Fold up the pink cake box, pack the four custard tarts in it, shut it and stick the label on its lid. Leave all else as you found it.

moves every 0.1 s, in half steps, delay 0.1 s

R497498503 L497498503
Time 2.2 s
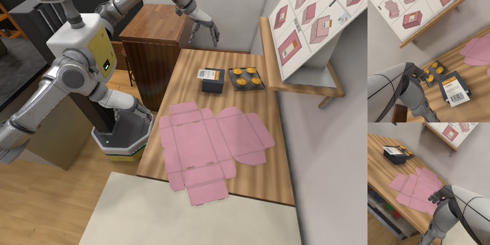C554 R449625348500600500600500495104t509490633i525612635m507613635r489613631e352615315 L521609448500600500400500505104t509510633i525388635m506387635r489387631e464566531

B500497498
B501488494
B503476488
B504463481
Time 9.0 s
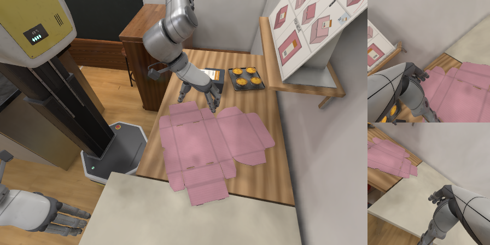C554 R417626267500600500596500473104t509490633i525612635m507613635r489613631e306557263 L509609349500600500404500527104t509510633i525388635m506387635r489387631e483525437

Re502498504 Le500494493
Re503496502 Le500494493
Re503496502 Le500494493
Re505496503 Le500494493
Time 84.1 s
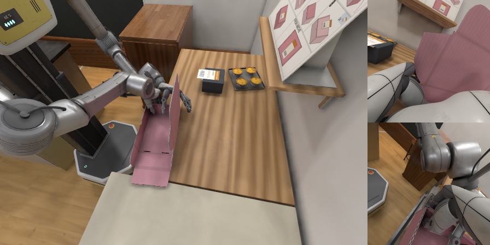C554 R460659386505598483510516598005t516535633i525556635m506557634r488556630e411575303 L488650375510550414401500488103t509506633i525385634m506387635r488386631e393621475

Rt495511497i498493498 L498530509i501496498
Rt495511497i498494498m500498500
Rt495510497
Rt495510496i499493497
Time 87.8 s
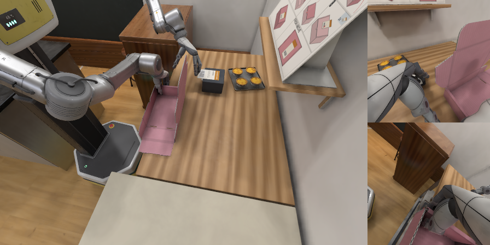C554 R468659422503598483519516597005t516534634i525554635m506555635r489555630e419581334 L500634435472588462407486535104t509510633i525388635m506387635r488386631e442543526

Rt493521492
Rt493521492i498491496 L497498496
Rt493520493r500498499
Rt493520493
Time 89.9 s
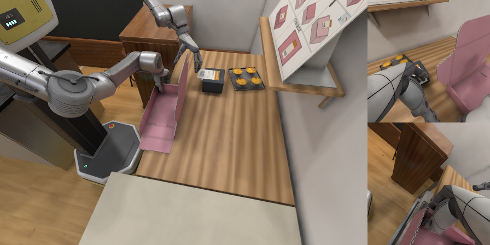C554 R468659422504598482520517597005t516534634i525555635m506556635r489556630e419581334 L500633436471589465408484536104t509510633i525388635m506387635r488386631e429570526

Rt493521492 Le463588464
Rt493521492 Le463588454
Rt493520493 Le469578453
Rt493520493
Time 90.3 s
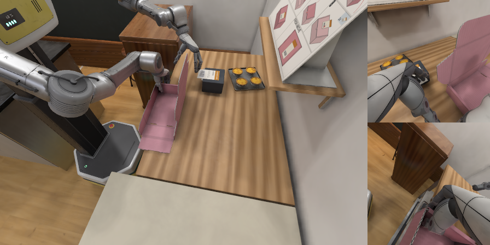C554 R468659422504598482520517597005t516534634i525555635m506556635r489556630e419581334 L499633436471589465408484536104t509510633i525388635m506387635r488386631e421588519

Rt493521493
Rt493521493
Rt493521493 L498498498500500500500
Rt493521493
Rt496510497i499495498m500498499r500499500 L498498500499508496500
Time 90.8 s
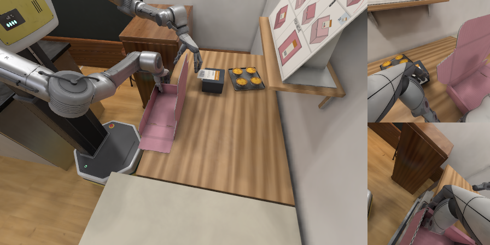C554 R468659422504598482520517597005t516534634i525555635m506556635r489556630e419581334 L500633436471589465408484536104t509510633i525388635m506387635r488386631e421589518

R498496498t500500499i500499500m500499500r500499500 L501498504500520490500
R498494498t500499500i500501500m500501500r500501500 L503500506501530486500
L505502505501532484500
R498496498t500501500i500502500m500502500r500502500 L505502505501534484500
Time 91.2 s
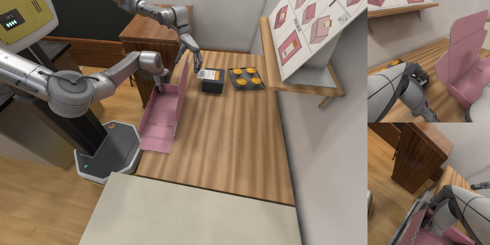C554 R468658422504598482520517597008t515531634i525556635m507556635r489556630e419581334 L501634438473592471415492552104t509510633i525388635m506387635r488386631e422586520

R498496498t500500499i500502500m500502500r500502500 L505500505501534484500
R498476498t499496500i500506500m500505500r500506500 L505500505503532485500
R500446498t499493500i500512500m500512500r500509500 L505500503501532486500
R504426489502502500500t499492500i500516500m500514500r500509500e517462472 L504500501501534484500
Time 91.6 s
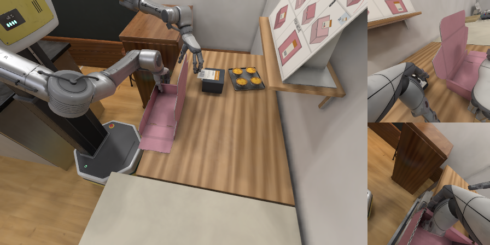C554 R468653422504598482520517597018t515528634i525562635m507563635r489562630e420579333 L502635439478595478430500571104t509510633i525388635m506387635r488386631e425583520

R507426470506506499500t499491500i500515500m500514501r500514501e512466455 L504500497501534484500
R510448445511514496500t499495500m500509501r499512501e491486432 L505500495501534484500
R513482418515520493500r499509501e464514417 L505498493501534484500
R514510404517524493500t500501500m500502500e445530415 L504498491503534483500
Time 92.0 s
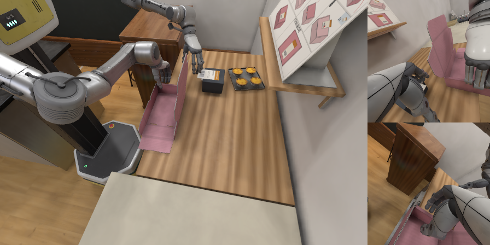C554 R470643415505599487527511596040t514521634i525577635m507576636r489576631e421575324 L504635439483597482447506585104t509510633i525388635m506387635r488386631e428581519

R512524402517524493500t500502500i500501500e440534422 L506498491503532483500
R512534412513522493500t500503500 L507500493501532486500
R511546427507518497500 L507500493501534486500
R510554437502516500500 L505500495502526487500
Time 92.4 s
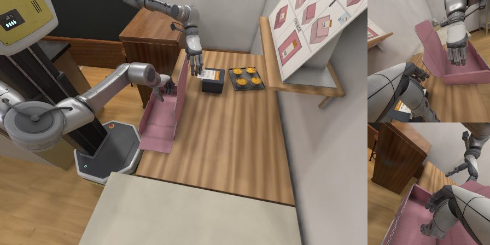C554 R474650395508600497543499590038t514523634i525578635m507578635r488578632e407583306 L506636437492599487473510596104t509510633i525388635m506387635r488386631e433579516

R509556441500514500500 L502498498501512494500
R506552454500510500500
R501544473
R498528490500502498500
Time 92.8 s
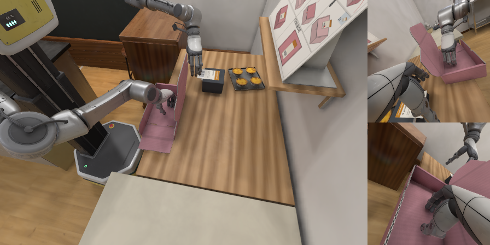C554 R476660386508600497550498587038t514523634i525577635m507578635r488578632e402587304 L507636437494599488479511597104t509510633i525388635m506387635r488386631e434579515

R497520494
L500502498500500500500
hold
Rt500503500i500499500m500499499
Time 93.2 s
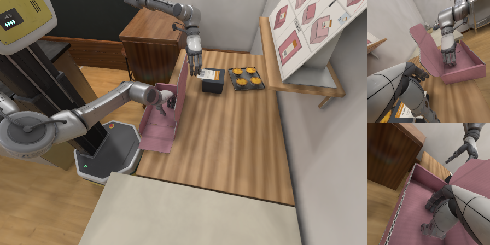C554 R476660386509600497550498587038t514523634i525577635m507578635r488578632e402587304 L506636437494599488479511597104t509510633i525388635m506387635r488386631e434579515

Rt500507499i500497500m500498499
Rt500509499i499496500
Rt501510499m500498500 L502498500
Rt501509499 L504498499
Rt500508499
Rt500506499m500501500 L500498498
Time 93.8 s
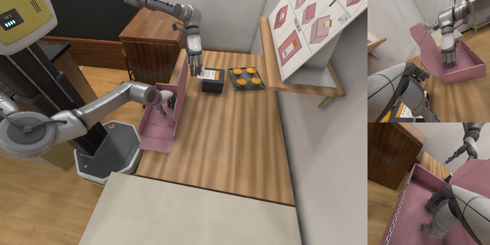C554 R476660386508600497550498587036t514524634i525577635m507575635r488578632e402587304 L507636437494599488479511597104t509510633i525388635m506387635r488386631e434579514

Rt500505500i500497500
Rt500503500i500499500m500502500 L496500499
L480502500492500500500
Rt500502500 L462504503486498501500
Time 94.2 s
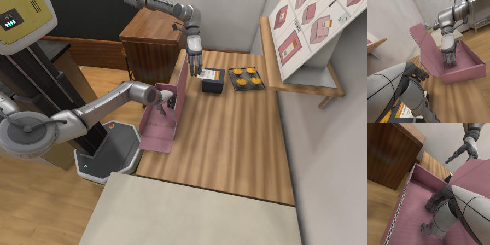C554 R476660386508600497550498586037t514524634i525577635m507577635r488578632e402587304 L505636437494599486478513597104t509510633i525388635m506387635r488386631e433580516

Rt500503500 L450504505489500498500
R497520494t500504499i499498500 L448500506497500494500
Rt500505499 L451498497500500492500
Rm500499500 L451498487502500489500
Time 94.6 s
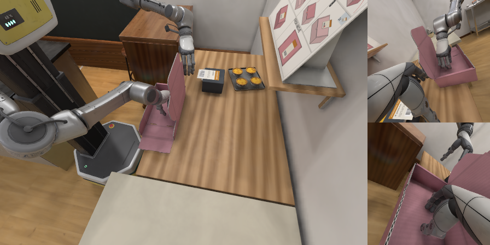C554 R476660386508600497550498587037t514523634i525577635m507577635r488578632e402587304 L496636438498598482478517596104t509510633i524388635m506387635r488386631e424582523

Rt500507499i499497500 L450498475504502487500
Rt501509499i499496500 L453496466503502485500
Rt501509499m500499500 L456498460501502486500i504496499
Rt501509499 L459500457501502486500
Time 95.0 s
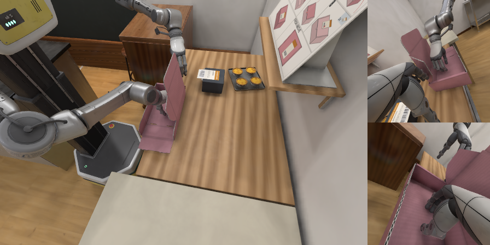C554 R476660386508600497550498587036t514524634i525577635m507576635r488578632e402587304 L487636433508598484479517596104t509510633i522391636m506387635r488386631e417585525

Rt500507499 L465508456503502485500i505494498
Rt500505500i500497500m500501500 L472514450505502483500
Rt500504500i500498500 L486512448505502481500i500499500m502495499
Rt500503500 L500510447505502481500i499499500m502495499
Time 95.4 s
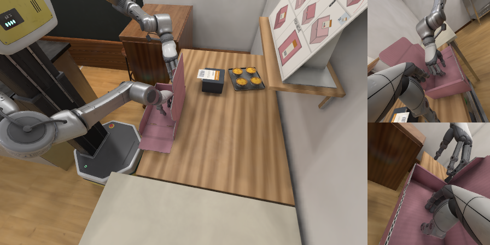C554 R476660386509600497550498587035t514525634i525577635m507576635r488578632e402587304 L482638424519597486482517597104t509510633i527388635m506388636r488389632e413592521

Rt500502500i500499500 L518506456503502485500i498499500
Rt500501500 L529504468502502489500m500499500r500495499
Rm500501500 L523502481m499501500
L507500495r500494499
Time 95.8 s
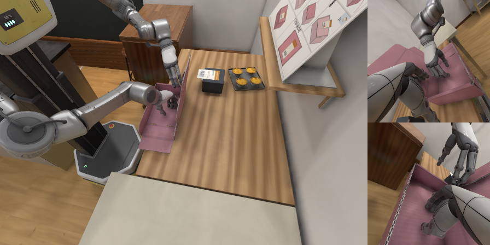C554 R476660386508600497550498586036t514525634i525577635m507576635r488578632e402587304 L486639418527596487484517597104t509510633i525387635m507386635r489389632e415596515

L486498523500500508500r499494499e491492518
Rt500503500i499498500m500499500 L476494547497500517500r499495499e489472541
Rt500504500i499497500 L493488562496500523500e507450550
Rt500504500 L519484568495500525500e527438544
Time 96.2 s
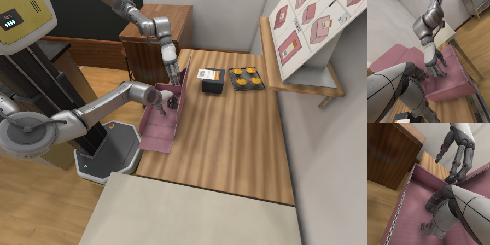C554 R476660386508600497550498586036t514525634i525578635m507577635r488578632e402587304 L483638424520597486483518597104t509510633i525387635m506387635r489384631e413593519

Rt500504500 L527482570496500521500r499500500
Rt500503500i500498500 L518484564498500513500r500503500
Rt500502500m500501500 L508488541499500506500
Rt500501500i500499500 L501496516
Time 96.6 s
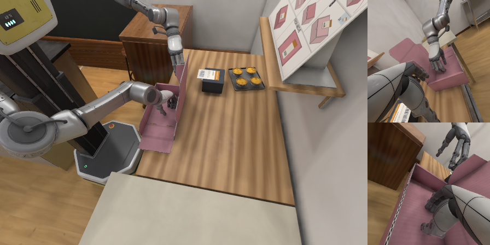C554 R476660386508600497550499586035t514525634i525577635m507576635r488578632e402587304 L487635438508598483481518596104t509510633i525387635m506387635r488386631e416581529

hold
hold
Rt500502500
Rt500503500i499498500
R495502493t499499501i499501501m500503501r500503500 L491498496502500502500t501495501i500506501m500504500r500505500
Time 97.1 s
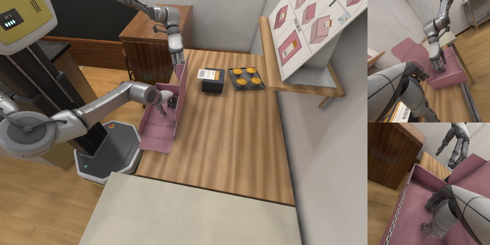C554 R476660386508600497550498586036t514525634i525577635m507577635r488578632e402587304 L487635439507598483481518596104t509510633i525387635m506387635r488387631e416581529

R490472490t497486502i500514503m500516502r500516502 L476496492505500503500t501491501i500509501m500508500r500508500
R485440487t495471501i500527502m500524503r500527501 L461494487507502505500t502489500i500511500m500510500r500510500
R481414487500502500500t495469498i500529499m500528500r500528499 L450492485509502504500t502490500i500510500m500510501r500510500
R476418470500508502500t497479497m500521498r500519498 L452496470509502504500t502491500i500510500m500510501r500511500
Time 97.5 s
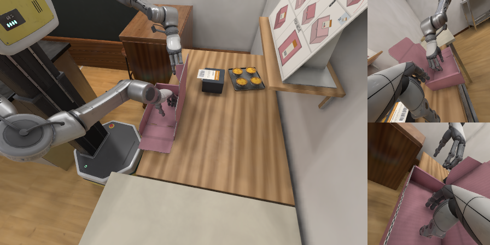C554 R475652384508600496550499586077t511504636i525599638m507597638r488600633e401583298 L482634437504599487481514597085t510499634i524399636m506396635r489396631e415581530

R473436444503516506500i500508498 L463500446507502505500t502491500i500510500m500511500r500511500
R473458420505524507500 L476506425507502503500t502490500i500510500m500511500r500511500
R472470408506528509500 L480508414506502501500t502490500i500510500m500511500r500510500
R476478403503528507500 L482512414506502499500t502490500i500511500m500511500r500510500
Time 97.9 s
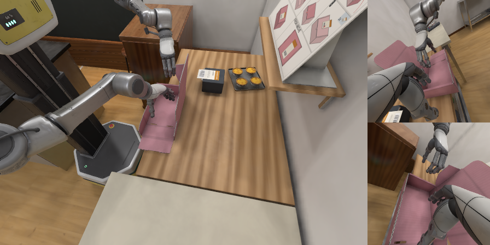C554 R469640372505600498561499579104t509490633i525612635m507613635r488613632e392579286 L475635426502600492482508598060t512487634i524412636m506410636r489411631e419587522

R478486402503526506500 L485516419506502499500t502491500i500505500m500507500r500506500
R484496403503524504500 L489522429506500497500t500498500i500505500m500506500r500504500
R492506402501520504500 L494526436505500493500t500498500m500504500r500504500
R500514400500518502500e463476464 L497532442504500491500m500501500
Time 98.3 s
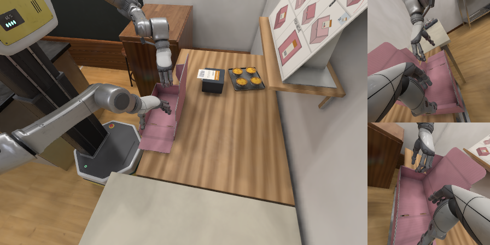C554 R466638352501600500575499566104t509490633i525612635m507613635r488613632e381576275 L473639410503600497482504598043t514479634i524420636m506420636r489419631e423595509

R504518402500516500500e467476467 L499534441504500491500t501490499i500506499m500503499
R515524416500514500500 L499542451505500493500t500499500i500501500m500501500
R534532443 L498552468503500495500t500497500i500502500m500502500
R553538470498504500500 L499558486t500503500i500498500m500499500
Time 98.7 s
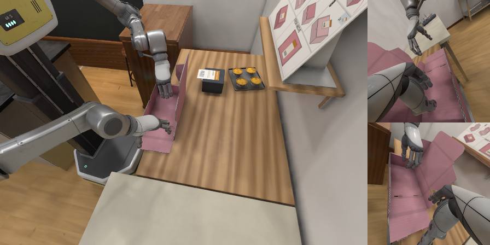C554 R468642333500600501581500558104t509490633i525612635m507613635r488613632e377573271 L473647399508600500483501599035t514475634i524424635m506423635r489421631e423601499

R563540488 L498562498500500498500t500501500
R553532498 L499556504
R529516501 L498544502
R508504500 L496528501
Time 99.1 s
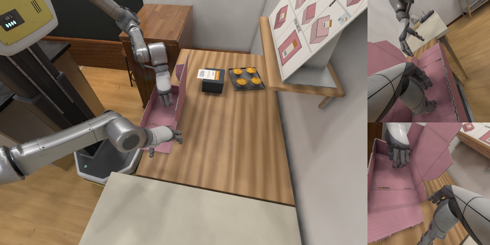C554 R479650330499600500582501557104t509490633i525612635m507613635r488613632e384574276 L474659398509600501483501599037t514476634i524423635m506422635r489421631e420604496

Lm500501500
L496518503i501498501
Li501497501
Lt500499501
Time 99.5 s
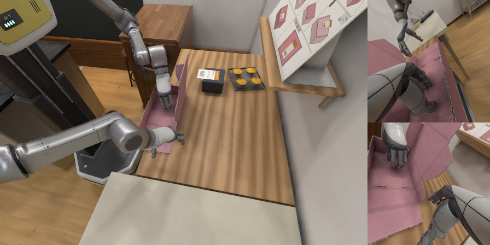C554 R479650330500600500582500557104t509490633i525612635m507613635r488613632e385575277 L474660398510600500483501599037t514477634i524425635m506422635r489422631e420604496

Li501496501
Li501495501
R502498502
hold
Li502495501
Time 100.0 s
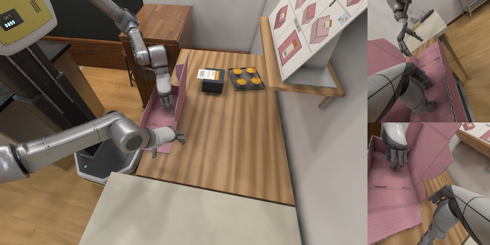C554 R480650330500600500582500557104t509490633i525612635m507613635r488613632e385575277 L474660398509600501483501598037t514476634i524424635m506423635r489422631e420604496

Li502494502
hold
R499500504
R490510520 Lt500499500i502493501
R476518535 Li502492501
R455514541
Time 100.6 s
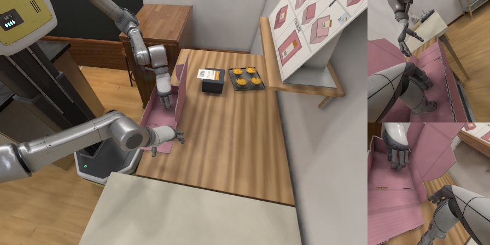C554 R478652334500600500582500557104t509490633i525612635m507613635r488613632e384577278 L474660398509600500482501598037t514476634i525424635m506423635r489422631e420604496

R439504542 Li502492501
R438498550500498500500
R453498564500494500500i501501500 Li502491502
R476500576
